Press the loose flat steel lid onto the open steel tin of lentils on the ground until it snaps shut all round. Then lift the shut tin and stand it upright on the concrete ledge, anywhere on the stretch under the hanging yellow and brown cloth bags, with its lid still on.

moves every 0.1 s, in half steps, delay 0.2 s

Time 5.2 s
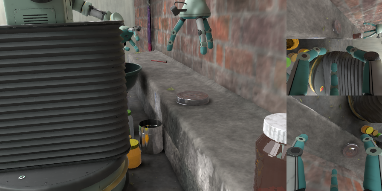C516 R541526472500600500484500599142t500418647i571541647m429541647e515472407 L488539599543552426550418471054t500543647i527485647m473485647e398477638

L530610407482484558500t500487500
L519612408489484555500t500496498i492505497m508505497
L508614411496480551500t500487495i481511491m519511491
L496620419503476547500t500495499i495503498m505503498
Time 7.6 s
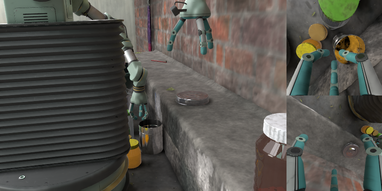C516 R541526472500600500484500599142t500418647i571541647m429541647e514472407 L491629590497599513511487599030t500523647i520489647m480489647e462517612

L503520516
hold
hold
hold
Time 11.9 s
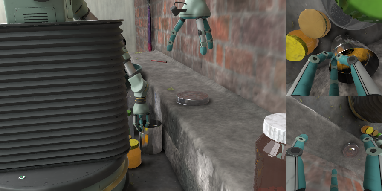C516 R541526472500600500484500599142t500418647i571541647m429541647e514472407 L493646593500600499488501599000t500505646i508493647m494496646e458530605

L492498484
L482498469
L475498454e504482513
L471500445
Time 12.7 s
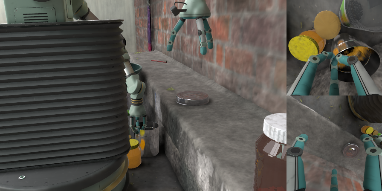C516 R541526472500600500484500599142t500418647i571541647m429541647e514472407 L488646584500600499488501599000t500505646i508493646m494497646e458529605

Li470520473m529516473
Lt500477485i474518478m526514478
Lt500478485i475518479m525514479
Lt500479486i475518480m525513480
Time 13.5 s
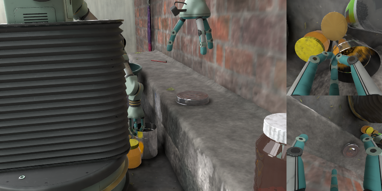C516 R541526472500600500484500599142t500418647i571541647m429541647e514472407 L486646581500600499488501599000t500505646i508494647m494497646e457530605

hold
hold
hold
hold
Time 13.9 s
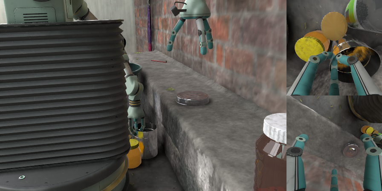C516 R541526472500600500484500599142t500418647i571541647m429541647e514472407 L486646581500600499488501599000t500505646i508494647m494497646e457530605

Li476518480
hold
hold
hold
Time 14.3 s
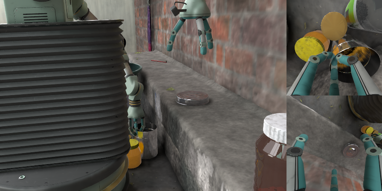C516 R541526472500600500484500599142t500418647i571541647m429541647e514472407 L486646581500600499488501599000t500505646i508494647m494497646e457530605

Lt500488493i486511491m515508490
L500504500t500499499i498501499m502501499
Lt500501500i501499500m499499500
L500502500t500502500i502499500m498499500
L500500500t500503499i502499499m497498499
L500496500t500508499i506498499m495496499
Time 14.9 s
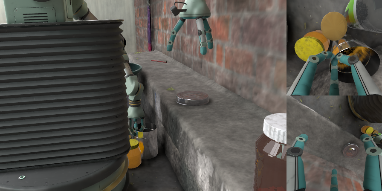C516 R541526472500600500484500599142t500418647i571541647m429541647e514472407 L486646581500600499488501599004t500508647i510492647m492496646e457530605

L500478500t500517499i512495499m487492500
L500458500500502500500t500513500i509496500m489493501
L500430500500510500500i505498500
L502406499501520497500t500504501i503499501m496497501
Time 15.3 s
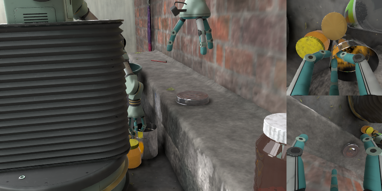C516 R541526472500600500484500599142t500418647i571541647m429541647e514472407 L486644581500600499488501599023t500519646i517489646m484491646e457530605

L500384500501532497500t500511500i509495500m491495500
L500368500503538496500t500518500i516491500m484491500
L498360501503540496500t500524500i522488500m479488500
L498356501503542496500t500526500i524486500m476486500
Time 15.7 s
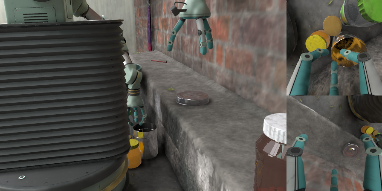C516 R541526472500600500484500599142t500418647i571541647m429541647e514472407 L486629581501600500499500600042t500530647i524486647m476486647e456521614

L497356499503542496500t500527500i524486500m475486500
L499356498501540497500t500528500i524486500m475486500e483394551
L499356498501534497500t500524499i522487499m478487499e483398542
L499356498501526497500e481396538
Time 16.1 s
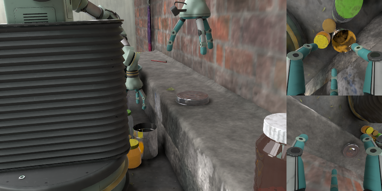C516 R541526472500600500484500599142t500418647i571541647m429541647e514472407 L486602581504600501525498597116t500567647i556468648m443467648e453502625

L504356494t500505500e484402530
L513362485t500502500i502499500m498499500e495414518
L537386462
L565416437
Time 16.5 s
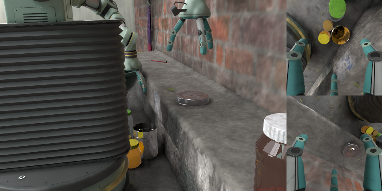C516 R541526472500600500484500599142t500418647i571541647m429541647e514472407 L487582580506600501536497593142t500582646i571459646m429459646e451491630

L585452415
L600476404t500499500
L603492398
R497502499 L605498397
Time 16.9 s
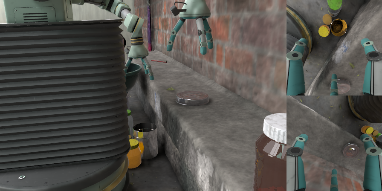C516 R541526472500600500484500599142t500418647i571541647m429541647e514472407 L499568569505600501536497593142t500583646i571459647m429459647e464482624

L605500397
L605502397
L605502397
L605502397
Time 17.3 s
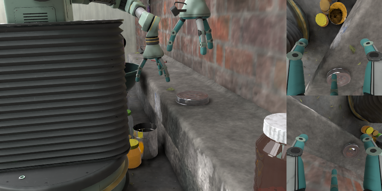C516 R541526472500600500484500599142t500418647i571541647m429541647e514472407 L516567552505600501536497593142t500582646i571459647m429459647e482483608

L605502397
L603500398
L595500404
L584500416
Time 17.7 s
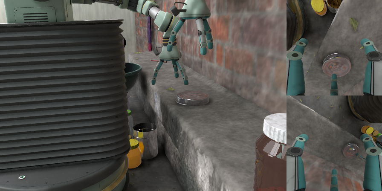C516 R541526471500600500484500599142t500418647i571541647m429541647e514472406 L534568536505600501536497593142t500582646i571459647m429459647e494485589

L568500431
L552502447
L533502468
hold
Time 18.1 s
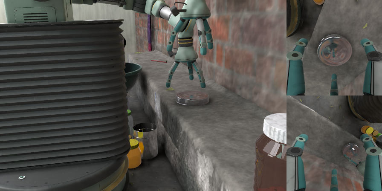C516 R541526471500600500484500599142t500418647i571541647m429541647e514472406 L545567525505600501536497593142t500582646i571459647m429459647e499486576

L504500496
hold
hold
hold
hold
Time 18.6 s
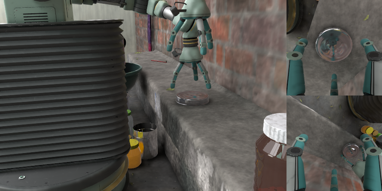C516 R541526471500600500484500599142t500418647i571541647m429541647e514472406 L548567521505600501536497593142t500582646i571459647m429459647e501488570

L496502502
hold
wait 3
L499526503
L499550503
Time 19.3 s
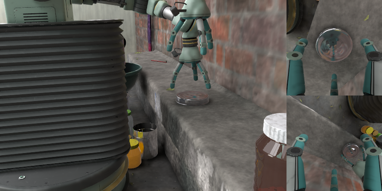C516 R541526471500600500484500599142t500418647i571541647m429541647e514472406 L548567521505600501536497593142t500582646i571459647m429459647e500487571

L499572503
L499574503
L499562503500500500500
L499546503t500495500i496502500m504502500
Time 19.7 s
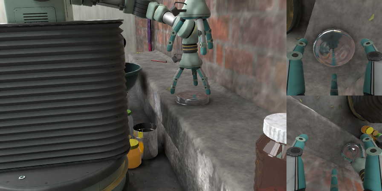C516 R541526471500600500484500599142t500418647i571541647m429541647e514472406 L548576522505600501536497593142t500582646i571459647m429459647e500494569

L499528503t500494500m505503500
Lt500495500i496502500
Lt500496500i496502500m504502500
Lt500499500i496502500m499500500
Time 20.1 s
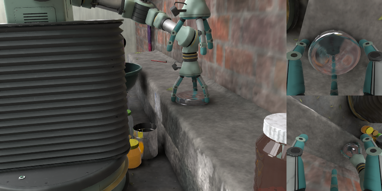C516 R541526471500600500484500599142t500418647i571541647m429541647e514472406 L548582522505600501536497593139t500577646i567461647m433461647e499498568

Lt500502500m499500500
L500502500t500496502i494504502m508505502
L500502500t500481504i476514504m527516504e505486497
Lt500466503i459524500m544525501
Lt500462502i452527497m548528498
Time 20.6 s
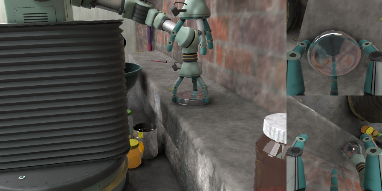C516 R541526471500600500484500599142t500418647i571541647m429541647e514472406 L548582522505600501536497593135t500576647i563463647m433462647e499498567

Lt500463501
Li452527496
L496494502
L496476504m548528497
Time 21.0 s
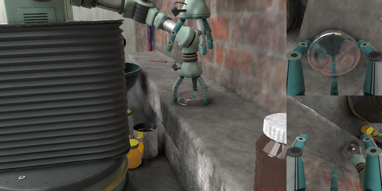C516 R541526471500600500484500599142t500418647i571541647m429541647e514472406 L548582522505600501536497593130t500573647i562464647m436463647e499497567

L481462516
L463456534
L436466556
L415480576
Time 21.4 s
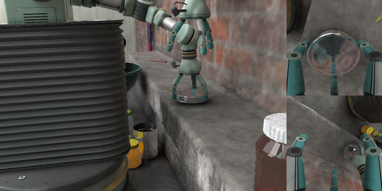C516 R541526471500600500484500599142t500418647i571541647m429541647e514472406 L546578524505600501536497593130t500573648i562463647m436463647e499494572

L399492585
L391498592
L390502592
L388502593
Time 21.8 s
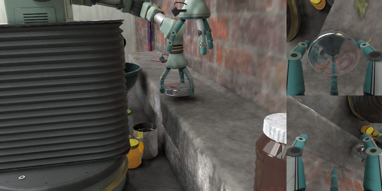C516 R541526471500600500484500599142t500418647i571541647m429541647e514472406 L531575537506600501536497593130t500573648i562463647m436463647e493489590

L388502593
L388502593
L390502594
L390504592
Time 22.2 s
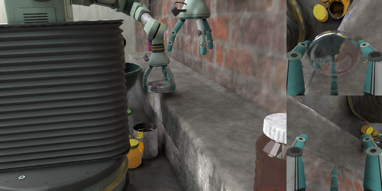C516 R541526471500600500484500599142t500418647i571541647m429541647e514472406 L516575550506600501536497593130t500573648i562463647m436463647e484488603

L393514591
L399536585
L420568568
L449602545
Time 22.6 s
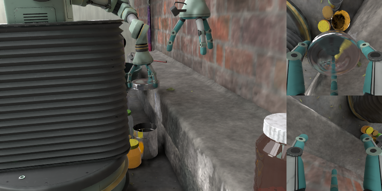C516 R541526472500600500484500599142t500418647i571541647m429541647e514472406 L498576565506600501536497593130t500573648i562463647m436463647e469488619

L476626523
L494640510t501465501m549527497e507568474
L501644502
L504646500
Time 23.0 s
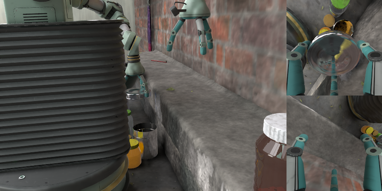C516 R541526472500600500484500599142t500418647i571541647m429541647e514472406 L490592572505600501536498593130t500573648i562463647m436463647e459495624

L504638500500500500500
L504624500
L503602501
L502582499
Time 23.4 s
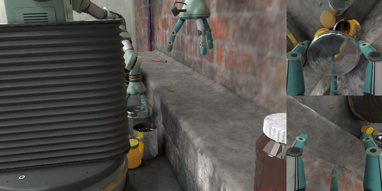C516 R541526472500600500484500599142t500418647i571541647m429541647e514472407 L490617572504600501536498593130t500573648i562463647m437462647e462512616

L500556500
L500532500
hold
hold
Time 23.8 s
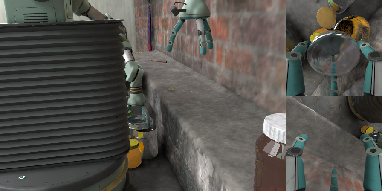C516 R541526472500600500484500599142t500418647i571541647m429541647e514472407 L490627572504600501536498593130t500573648i562463647m437462647e462518611

L500502500
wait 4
L502502499
hold
hold
hold
L509510513504500500500
L516518528509500500500t501466501
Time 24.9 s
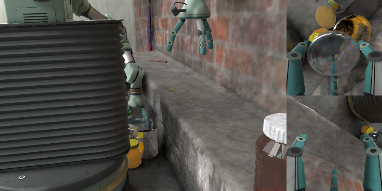C516 R541526472500600500484500599142t500418647i571541647m429541647e514472406 L491628572505600501536498593130t500573648i562463647m437462647e462519611

L527530545512500501500
L533536553512500501500t501466501i452527496
L534534555512500501500t501466501
L528530548512500501500t501466501
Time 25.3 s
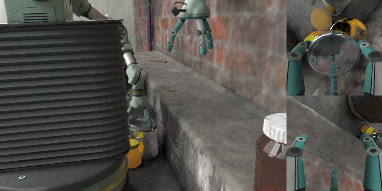C516 R541526472500600500484500599142t500418647i571541647m429541647e514472406 L493631577504600505536494593130t500573648i562464647m437462647e463520609

L517526543t501466501
L506524539t501466501
L501522533t501466501
L497516526t501466501i451527496
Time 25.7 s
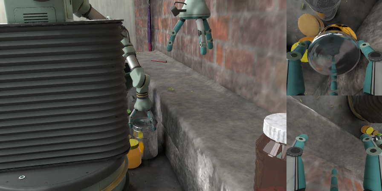C516 R541526472500600500484500599142t500418647i571541647m429541647e514472406 L497636585503599511536489593130t500573648i562463647m437462647e465522606

L498512519499500498500t501466501
L498508514497500499500t501466501
L499508512493500499500t501466501
L499508507488500499500t502466501
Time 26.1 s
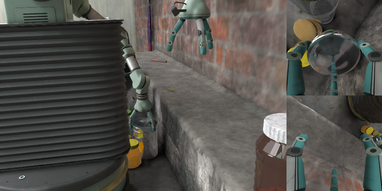C516 R541526472500600500484500599142t500418647i571541647m429541647e514472406 L497638590504599510536489593130t500573648i562463647m436462647e463523606

L498510505486500498500t502466501
L500510504485500496500t502466501
Lt502466501
Lt502466501
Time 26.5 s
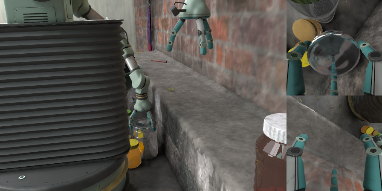C516 R541526472500600500484500599142t500418647i571541647m429541647e514472406 L497639590504600504536494593130t500573648i562463647m436462647e462524607

Lt502466501
Lt502466501
Lt502466501
Lt502466501
L500506500t502466501
L500512500t502466501
L502520499t502466501
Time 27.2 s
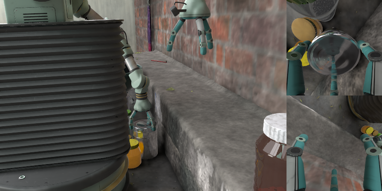C516 R541526472500600500484500599142t500418647i571541647m429541647e514472406 L497640590505600501536497593130t500573648i562463647m436462647e461524608

L502522499t502466501
L502524499t502466501
L501524502t502466501
L500522500t502466501
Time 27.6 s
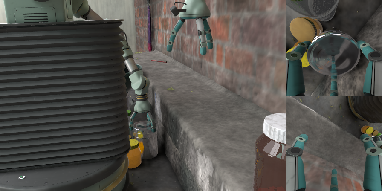C516 R541526472500600500484500599142t500418647i571541647m429541647e514472406 L497642590505600501536497593130t500573648i562463647m436462647e461526606

L500522500t502466501i451527496
L500524500t502467501
L500528500t500465501i453528497m547529497
L500528500
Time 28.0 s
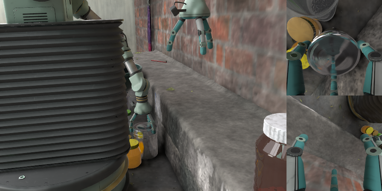C516 R541526471500600500484500599142t500418647i571541647m429541647e514472407 L497644590505600501536497593130t500572647i563463647m437462647e461528604

hold
L498526501
hold
hold
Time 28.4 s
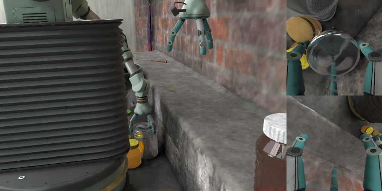C516 R541526471500600500484500599142t500418647i571541647m429541647e514472407 L497645590505600501536497593130t500572647i564463647m438462647e461528603

L493502495507500492500
L488478488513500487500
L485460483517500480500
L488446481520500477500
